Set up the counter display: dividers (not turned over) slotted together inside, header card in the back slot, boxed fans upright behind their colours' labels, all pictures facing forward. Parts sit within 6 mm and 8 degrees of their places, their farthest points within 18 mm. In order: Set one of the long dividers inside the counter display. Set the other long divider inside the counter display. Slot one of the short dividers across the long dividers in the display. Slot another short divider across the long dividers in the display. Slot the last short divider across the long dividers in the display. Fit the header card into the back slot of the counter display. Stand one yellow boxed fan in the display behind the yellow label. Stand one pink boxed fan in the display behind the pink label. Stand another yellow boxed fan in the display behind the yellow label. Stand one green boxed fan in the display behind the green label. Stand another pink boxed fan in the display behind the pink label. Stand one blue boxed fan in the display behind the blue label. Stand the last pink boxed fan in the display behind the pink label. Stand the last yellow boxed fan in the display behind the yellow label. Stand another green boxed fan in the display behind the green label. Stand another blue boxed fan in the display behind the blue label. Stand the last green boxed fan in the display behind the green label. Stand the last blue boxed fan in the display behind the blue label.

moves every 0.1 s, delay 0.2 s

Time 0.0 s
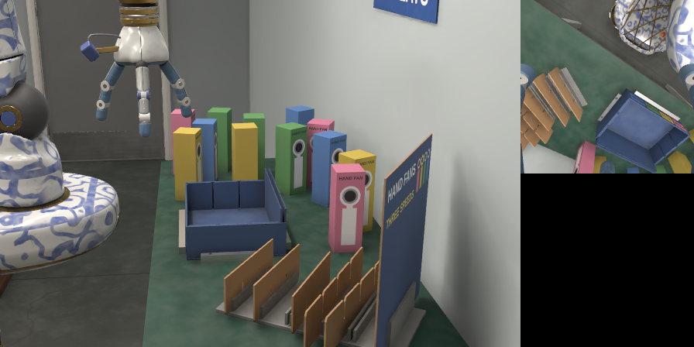C518 R452561521500600499483501599142t500418647i571541647m429541647e378483553

hold
R500497500
R500490500e500491500
R500482500e500482500
R500478500e500478500
R500479500e500479500
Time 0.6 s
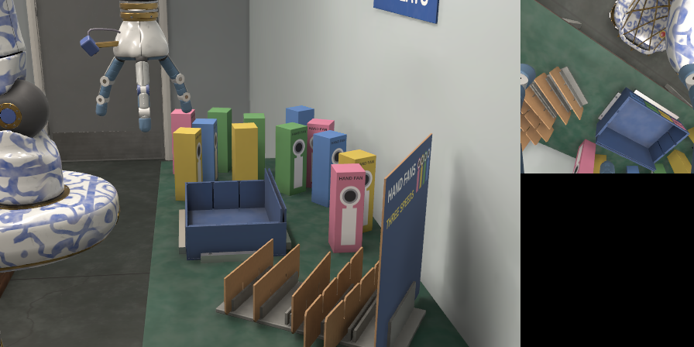C518 R452557521500600499483501599142t500418647i571541647m429541647e378482553

R500484500e501480500
R500492500e501488500
hold
hold
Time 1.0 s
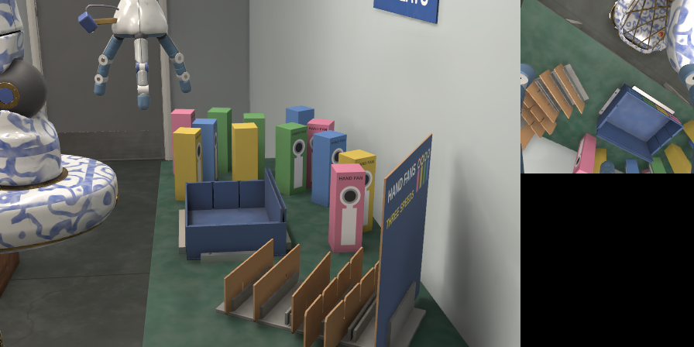C518 R452549521500600499483501599142t500418647i571541647m429541647e378473553

hold
hold
R500499500500509500500t500502500i499499500m501499500
R500499500500519500500t500507500i494497500m506497500
R500500500500525500500t500512500i490494500m510494500
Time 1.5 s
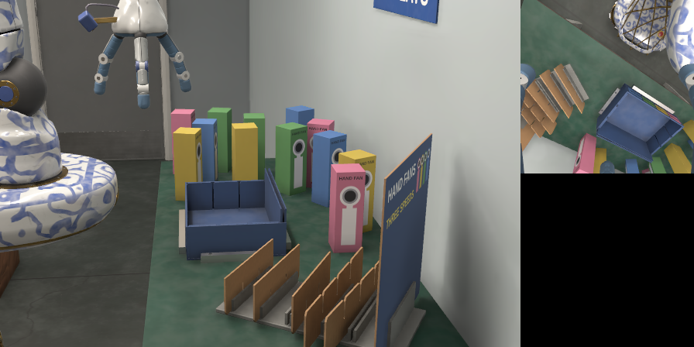C518 R452549521500600499483501599142t500418647i571541647m429541647e378472553

R500500500500528500500t500511500i490495500m510495500
R500500500500529500500t500508499i491495499m509495499
R500500500500529500500t500506500i491495500m509495500
R500500500500529500500t500505500i491494500m509494500
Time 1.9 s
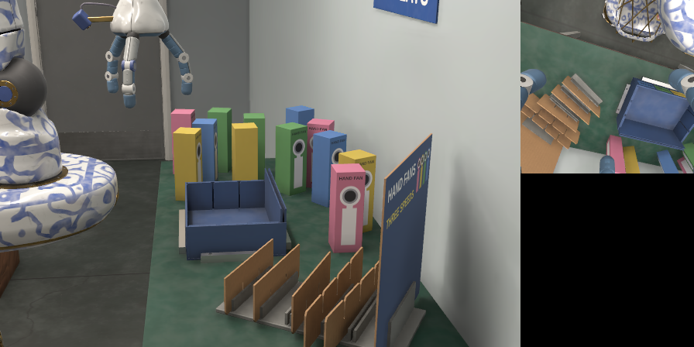C518 R452549521500600499517501598124t500430647i561535647m439535647e378472553

R500500500500530500500t500506500i490494500m510494500
R500500500500530500500t500507500i490494500m510494500
R500500500500529500500t500508500i490494500m510494500
R500500500500526500500t500508500i490494500m510494500
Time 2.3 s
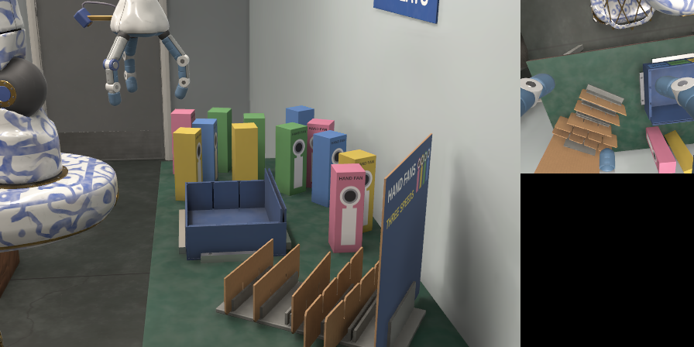C518 R452550521500600499558501581102t500437647i550529647m450529647e378472554

R500500500500522500500t500508500i490494500m510494500
R500500500500513500500t500508500i489494500m511494500
Rt500508500i489494500m511494500
Rt500511500i489494500m511494500
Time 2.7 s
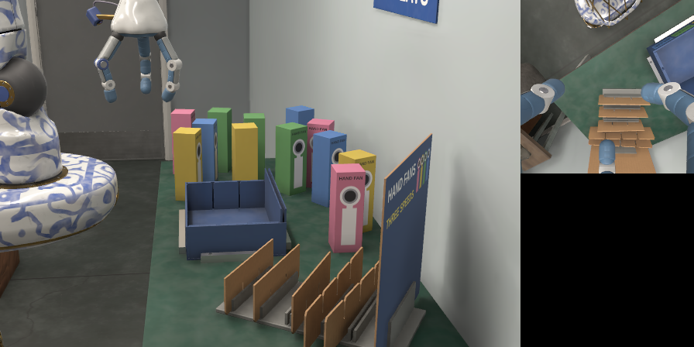C518 R452550521500600499585501553077t500447647i538522647m462522647e379472555

Rt500512500i489494500m511494500
Rt500512500i489494500m511494500
Rt500512500i489494500m511494500 B505497500
Rt500512500i495497500m505497500 B515492500
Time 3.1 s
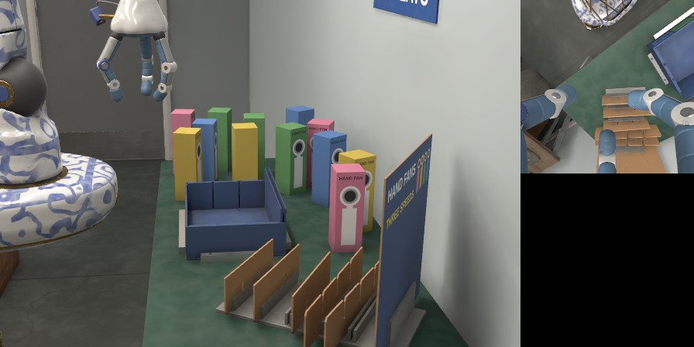C518 R452550521500600499587501549049t500460647i525514647m475514647e379472555

Rt500513500i496497500m504497500 B524487500
Rt500512500 B528485500
Rt500504498i491495496m509495496 B524487500
R499499500t500501499i499500499m501500499 B514492500
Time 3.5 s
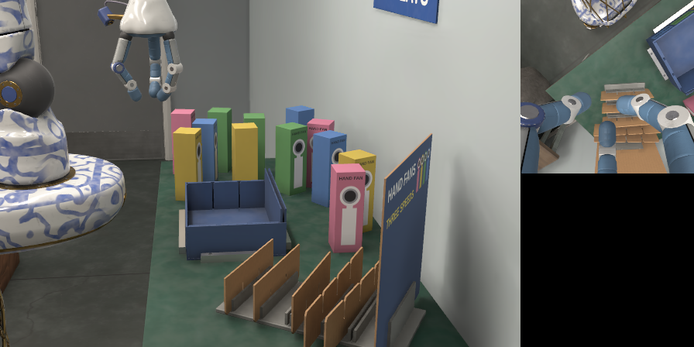C518 R458550519500600499587500550025t500476647i516509647m484509647e385472553

Rt500503499i497499498m503499498
Rt500510497i493496496m508496496
Rt500514494i485491491m515491491
hold
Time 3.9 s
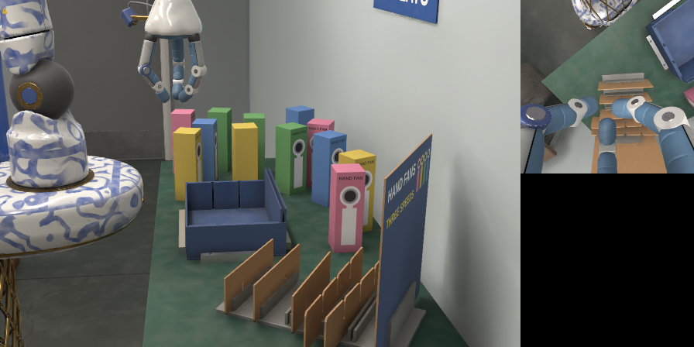C518 R466550516500600499587501550015t500481646i512507645m488507645e392472550

Rt500494503i508505504m492505504
Rt500493505
Rt500494504
hold
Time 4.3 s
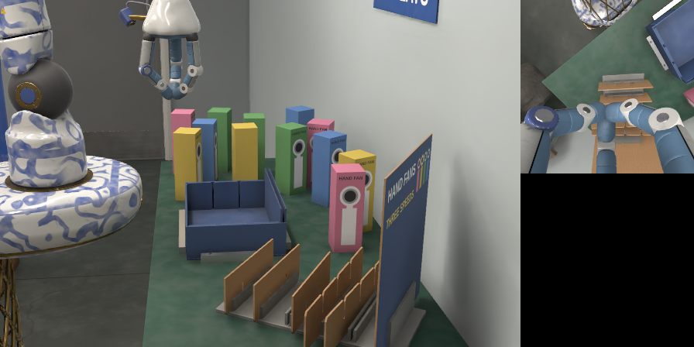C518 R465550516500600499587501550001t500490643i507503643m493503643e392472550

hold
R510503497
R522507493
R534515489
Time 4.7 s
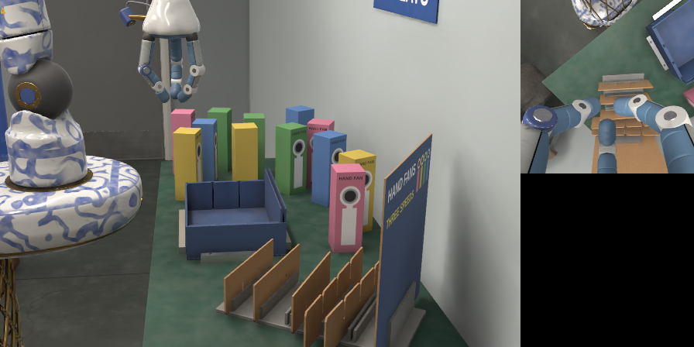C518 R465550516500600499587501550016t500484647i514508646m486508646e392472550

R539523487
R542528486
R542530486
R542532486
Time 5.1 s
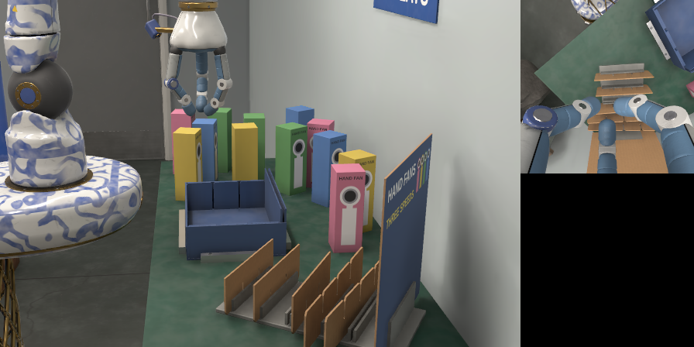C518 R478556512499600500587501550016t500484647i514508646m486508646e408472548

R541533486499500499500
R541533487
R541534487
R541534487
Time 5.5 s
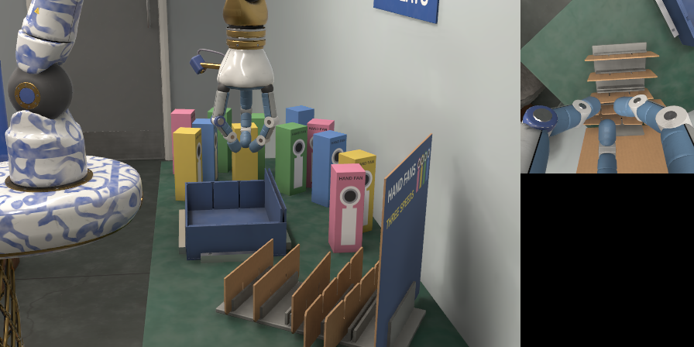C518 R496570506499600500587501550016t500484647i514508646m486508646e430478544

R540534487
R540534487
R540535487
R539536488
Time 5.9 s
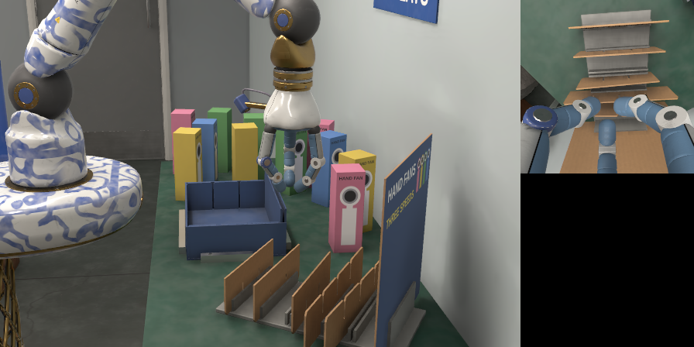C518 R513585501499600500587501550016t500484647i514508646m486508646e450489539

R538537488
R536539489
R532540490
R521536493
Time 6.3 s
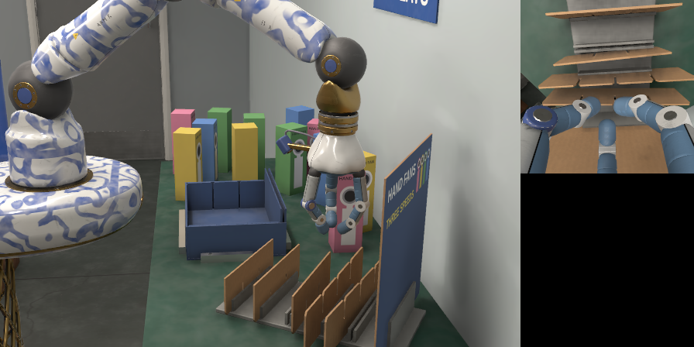C518 R530600495499600500587501549016t500484647i514508646m486508646e465506532

R511529497
R504516499
hold
R500500500
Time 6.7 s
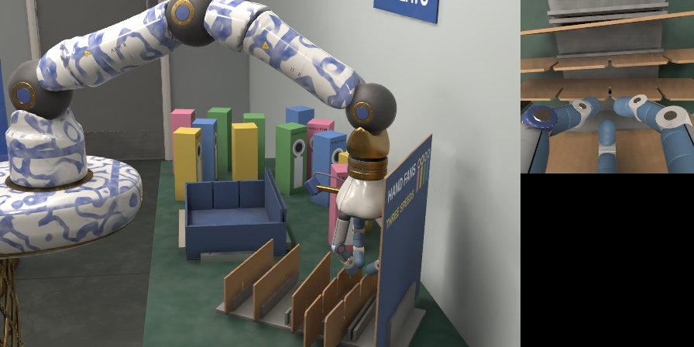C518 R540616492499600500587500549016t500484647i514508646m486508646e473522528

hold
hold
R498501502
R495503504
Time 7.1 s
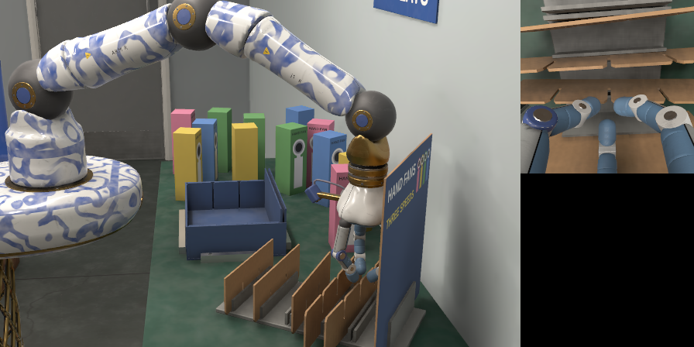C518 R540617492500600500587500549016t500484647i514508646m486508646e473523528

R496505504500499499500
R499508502
R501509500500500500500
R500508499
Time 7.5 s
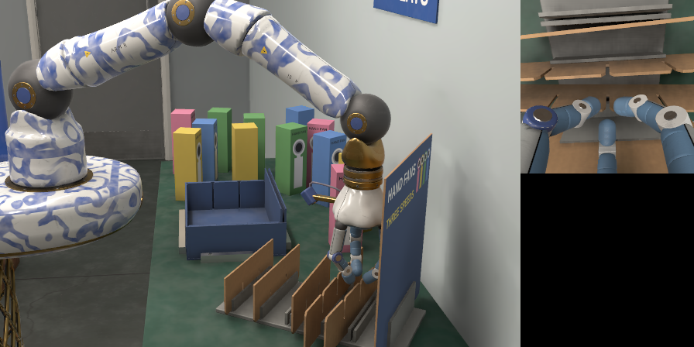C518 R539619494501600500587499550016t500484647i514508646m486508646e473521529

R500506499
R500504500
R500502500
hold
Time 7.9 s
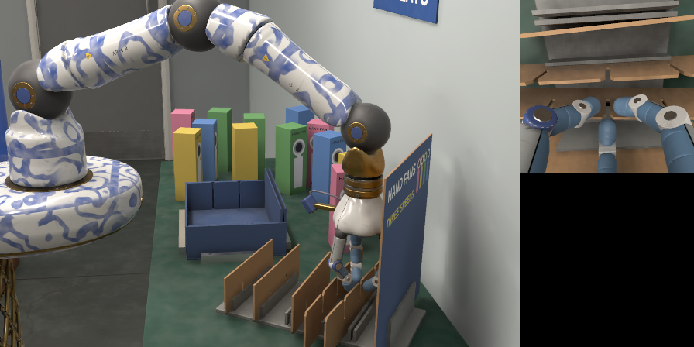C518 R539622494501600500587499550016t500484647i514508646m486508646e474523528

hold
Rt500506500i497498501m504498501
hold
Rt500506500i496498500m504497500
Rt500506499i495497499m505497499
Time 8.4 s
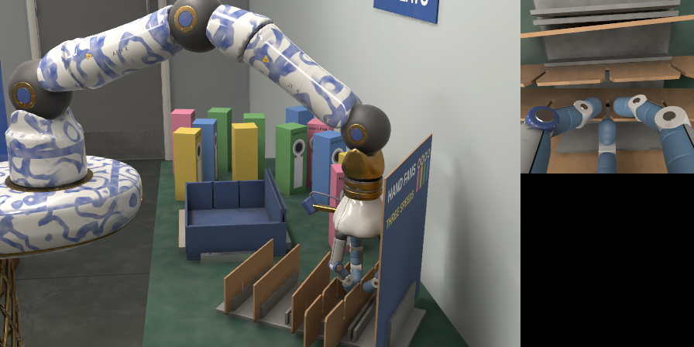C518 R539623494501600500587499550012t500487647i513507647m488507647e474524528

Rt500506499i495497499m505497499
Rt500500499i495498500m501499500
Ri495498500m500499499
Rt500502499i496498499m502498498
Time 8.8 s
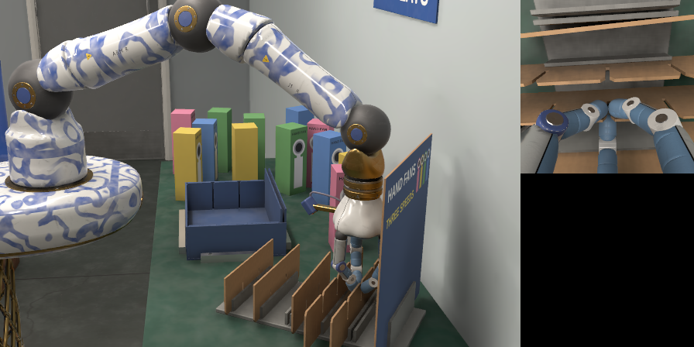C518 R539623494501600500587499550004t500492647i509505647m490506648e474524528

Rt500511495i488494492m514492492
Rt500520490i478488483m525486483
Rt500524484i472484475m532482474
hold
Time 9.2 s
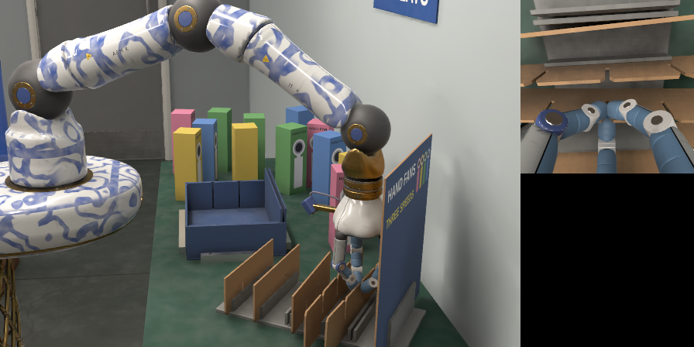C518 R539623494501600500587499550000t500493646i506503646m491505647e474524528

hold
Rm530483475
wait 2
R500489500501500500500
R499478501
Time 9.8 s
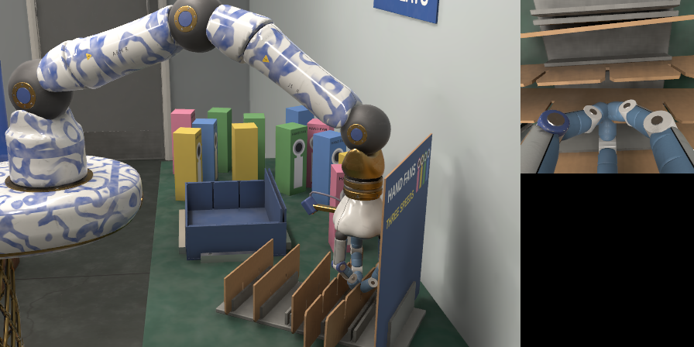C518 R539623494501600500587499550000t500495645i505503646m492505646e474524528

R497465506500499500500
R495458514500497500500
R490458525500495500500
R485465534500493500500
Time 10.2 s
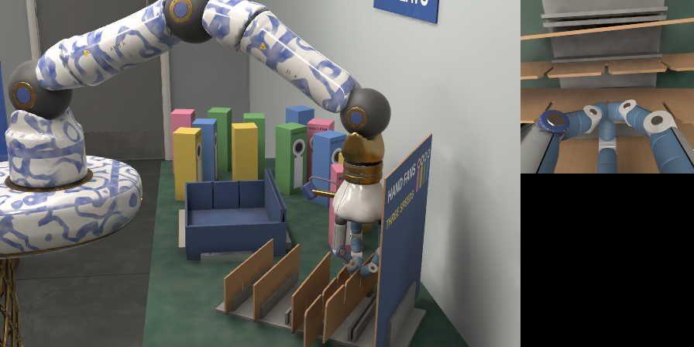C518 R538614494501600501586499550000t500495645i505503646m492505646e472518529

R480473541500491501500
R476481544501490501500
R474488547501490501500
R473492548500490501500e477474525
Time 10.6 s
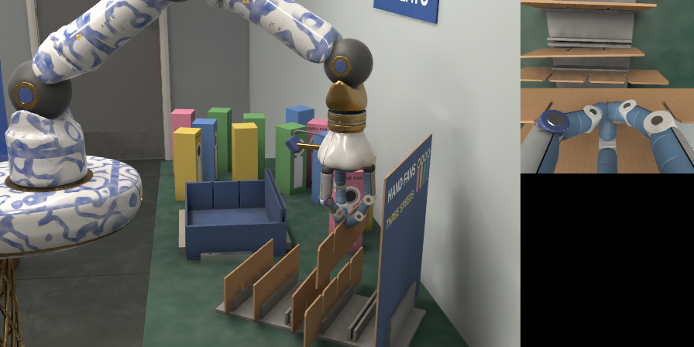C518 R533599508501600500581499559000t500495645i505503646m492505646e463502538

R474495548500490501500e478478524
R474496548500491501500
R474497548500491501500
R475498548500491501500
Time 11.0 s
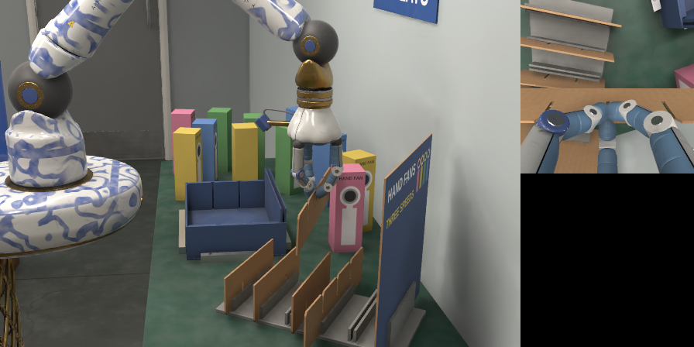C518 R521594529501600500571499570000t500495645i505503646m492505646e453490548

R475499548501492501500
R476500548501492501500
R476501548500492501500
R476501548500491501500
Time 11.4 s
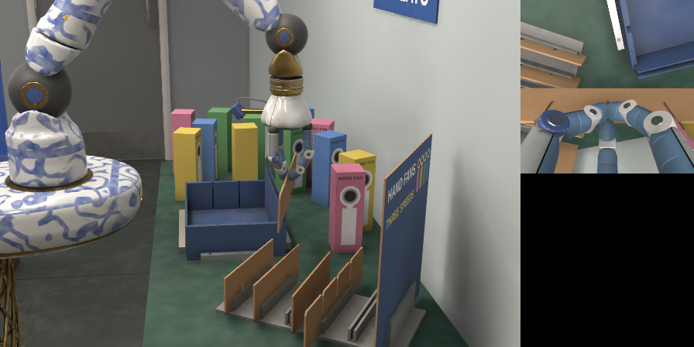C518 R510593549501600500561499579000t500495645i505503646m492505646e443484555

R476503548500491500500
R477505547501492500500
R477508547501492501500
R479511544500493501500
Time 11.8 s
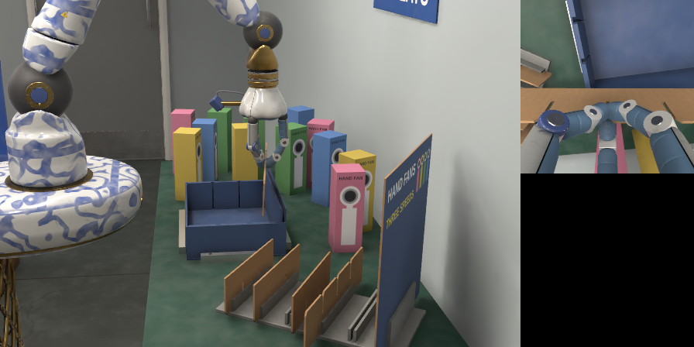C518 R500594570501600500551500586000t500495645i505503646m492505646e436480561

R484516531500495500500
R491518518501497500500
R496512507
R499504502500499500500
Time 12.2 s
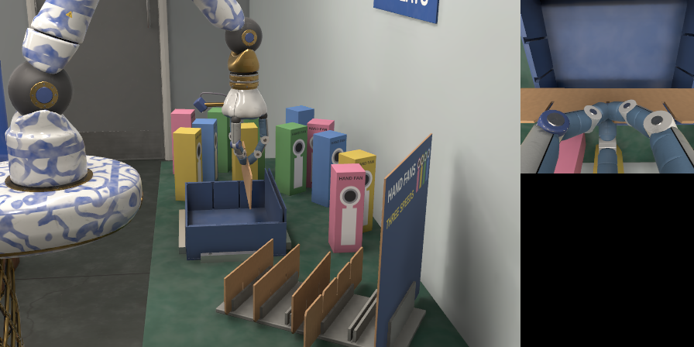C518 R491599588500600499542500591000t500495645i505503646m492505646e435481567

hold
hold
R500504499499500498500
R500507499498500496500
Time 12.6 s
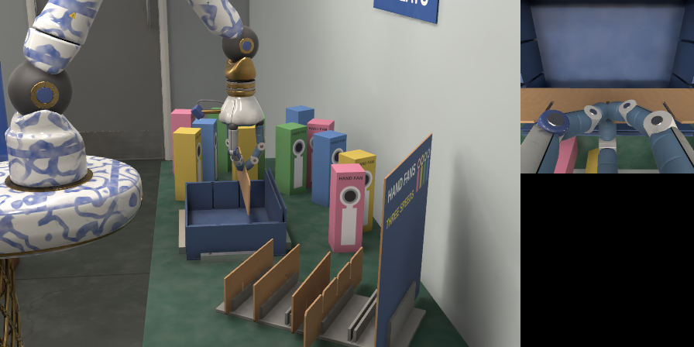C518 R490603591500600500540500592000t500495645i505503646m492505646e437482569

R500507500
R500505500
R500505499500500499500
R500504500
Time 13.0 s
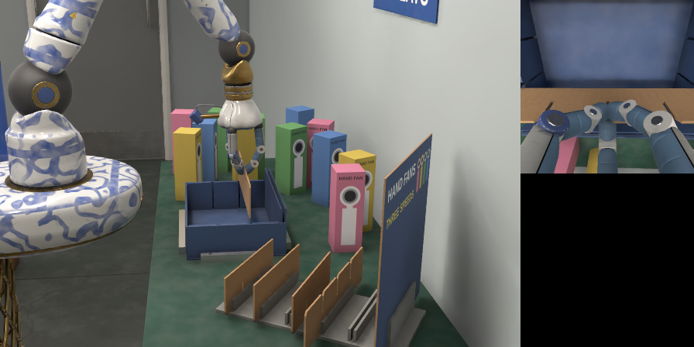C518 R490605590504600498540500592000t500495645i505503646m492505646e437482570

R500503502
R500502502
R500502501501500500500
R500502499
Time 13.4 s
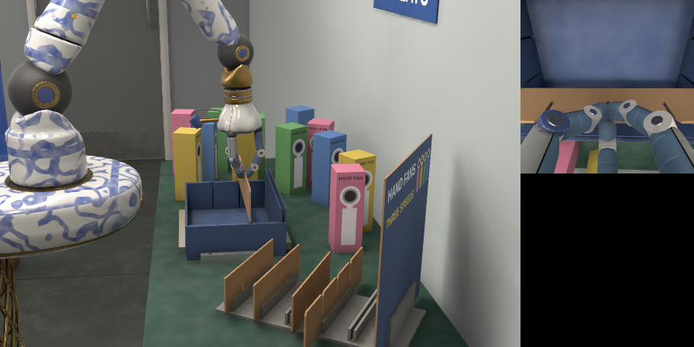C518 R490607590505600498540500592000t500495645i505503646m492505646e438483571

R500504498502500500500
R500507498502500500500
R500508499
R500508500
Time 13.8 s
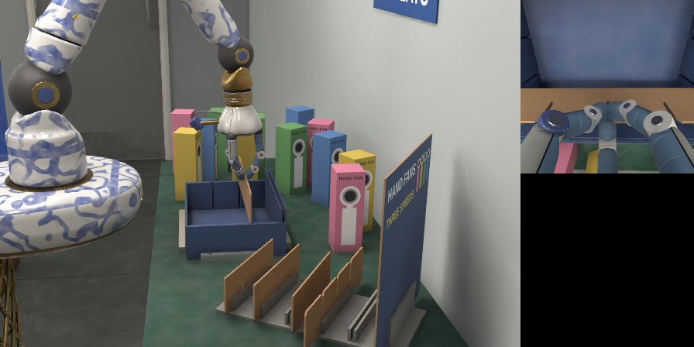C518 R490608590505600500540498592000t500495645i505503646m492505646e438483570

hold
hold
hold
R499508499
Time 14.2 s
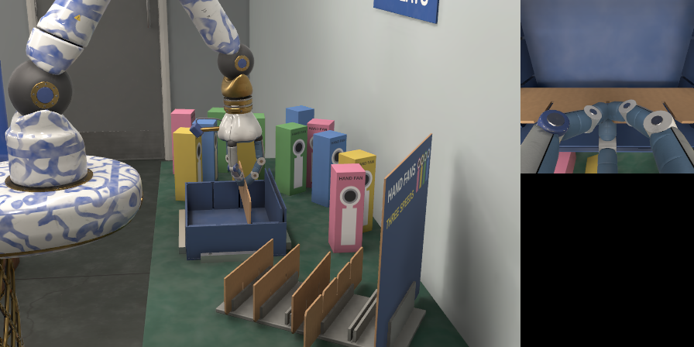C518 R490611590504600501540498592000t500495645i505503646m492505646e440484571

R499517499500500499500
R500522500
R500522500
R500520500
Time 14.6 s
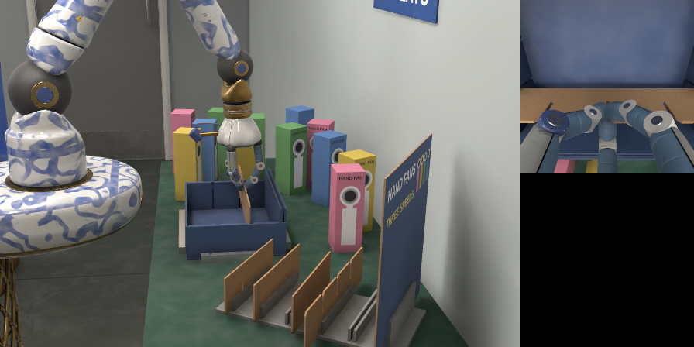C518 R490615590505600501540497592000t500495645i505503646m492505646e443486572

R500516499
R500508500
R500502500
hold
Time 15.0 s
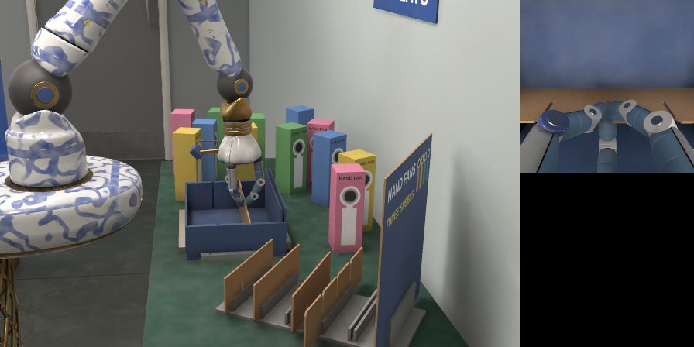C518 R490624590505600501540497592000t500495645i505503646m492505646e448490574

hold
Rt500519487i476486479m527484478
Rt500508494i488493490m515491489
Rt500494500i503502499m500500498
Rt500490501i508505501m494503500
Rt500489502i508505502m494504501
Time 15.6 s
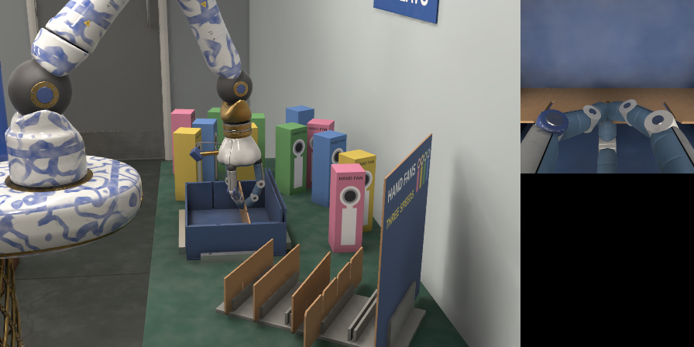C518 R490624590505600501540497592000t500493645i506503645m491505646e448491574

Rt500491502i507505502m494503501
Rt500498501i503502501m498501501
Rt500501500
Rm501500500
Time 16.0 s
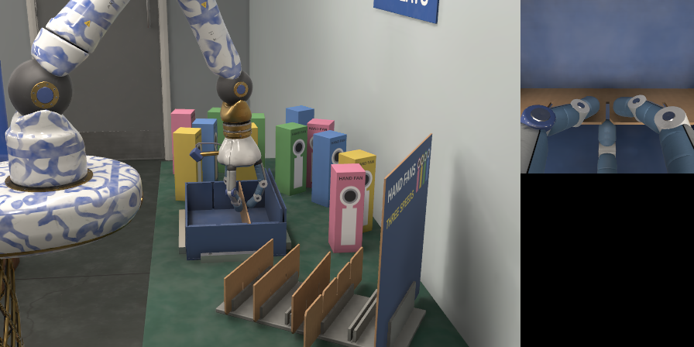C518 R490624590505600501540497592018t500482647i514508647m485509647e449491574

hold
hold
R500488500
R501476498
R504468489500502500500
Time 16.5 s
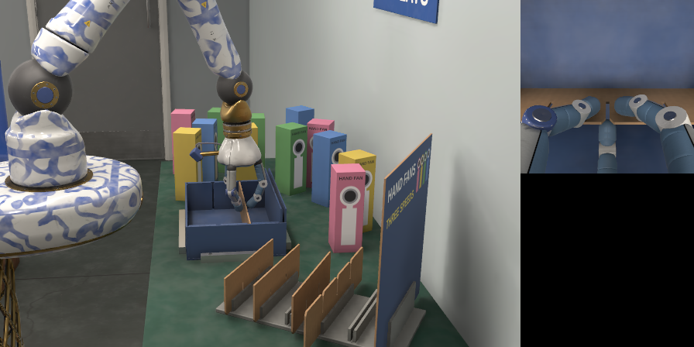C518 R490624590505600501540497592018t500483647i515509647m485509647e449491574

R510466479500504501500e482485483
R515473467501506501500e490490482
R519484457501508501500e500496480
R521491452500509501500
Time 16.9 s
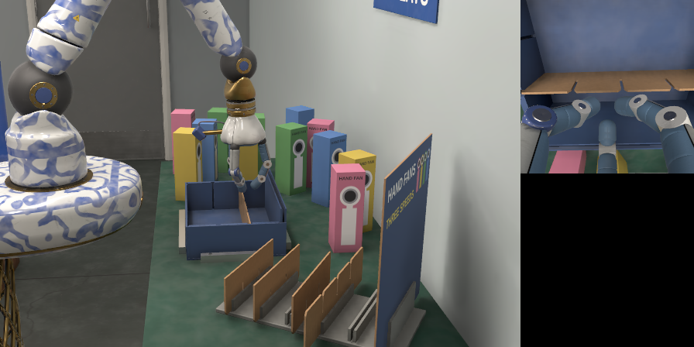C518 R493610584505600501544497590017t500483647i515509647m485509647e441484569

R522494451500509501500
R521496452500509501500
R521498451500509501500
R522500451499509501500
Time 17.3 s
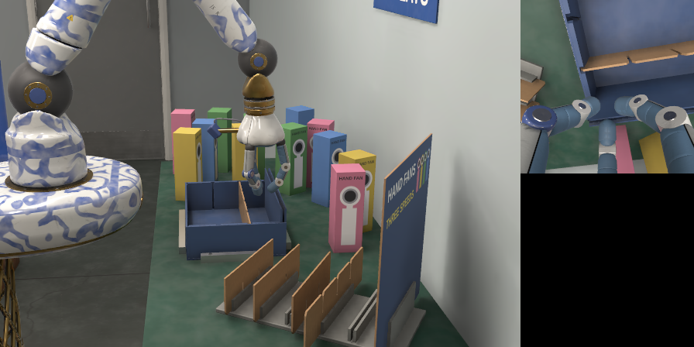C518 R502606563504600501555497583017t500483647i515509647m485509647e443484560

R522500451499509500500
R521501452500509500500
R521501451500509500500
R522501451499509501500
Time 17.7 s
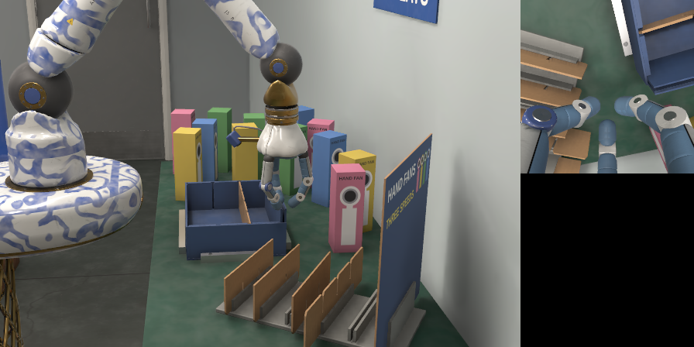C518 R511606542502600501566498575017t500483647i515509647m485509647e449488552

R522502452499508501500
R522504452500508500500
R521506452500509500500
R520509453499509500500
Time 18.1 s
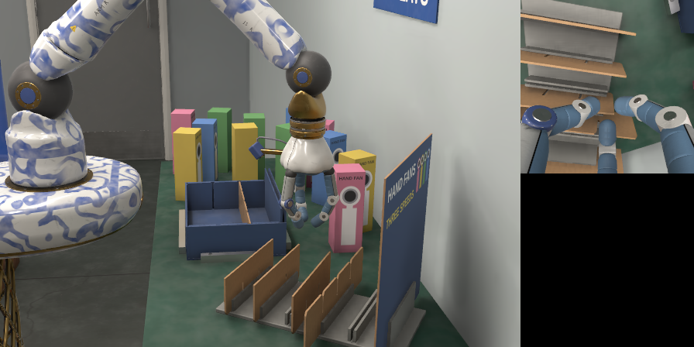C518 R521607521501600501575499566017t500483647i515509647m485509647e457495543

R519513457499508500500
R514519469499506500500
R508522484
R503514495500501499500
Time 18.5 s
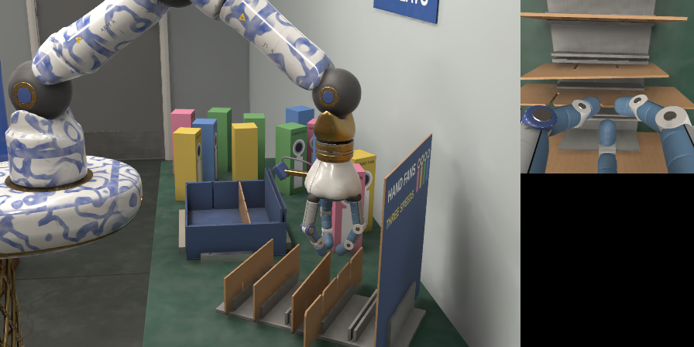C518 R529612501500600501583500556017t500483647i515509647m485509647e465506533

hold
R499500500
hold
R500500500
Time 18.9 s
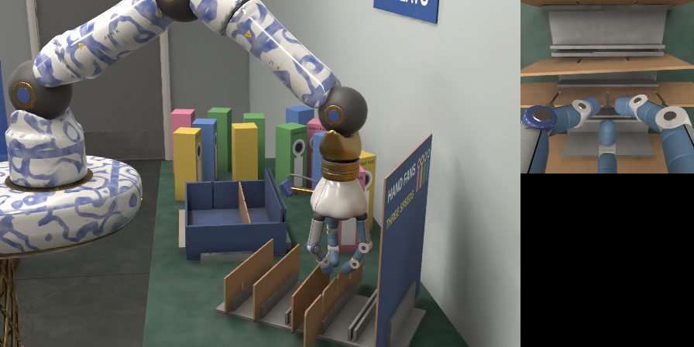C518 R530617498500600501584499554017t500483647i515509647m485509647e468512530

R500504500
R500508501
R500511501
R500511500
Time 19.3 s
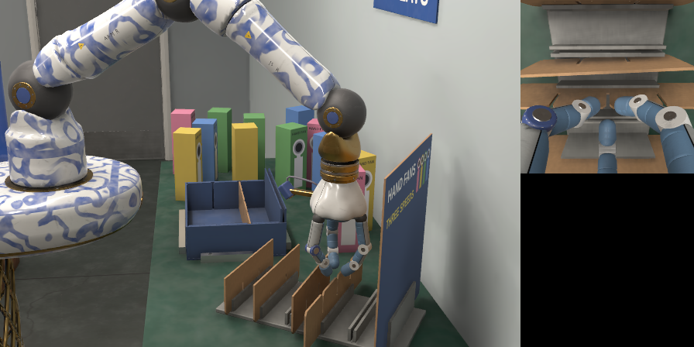C518 R530618499500600501584499554017t500483647i515509647m485509647e468512530

R500509499
R500506499
hold
hold
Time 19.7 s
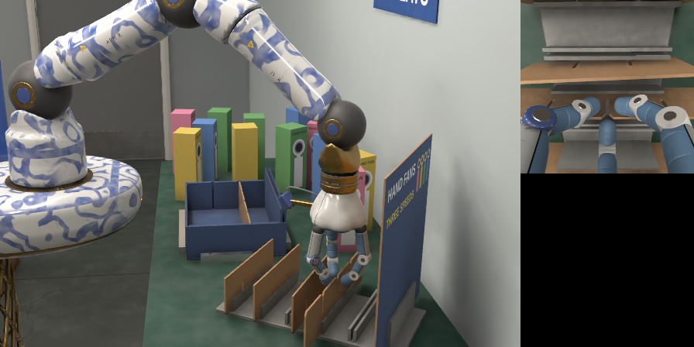C518 R530622499500600501584499554017t500483647i515509647m485509647e469514529

hold
Rt500506500i495497500m505497500
hold
Rt500506500i495497500m505497500
Rt500506500i495497500m505497500
Rt500506500i495497500m503498500
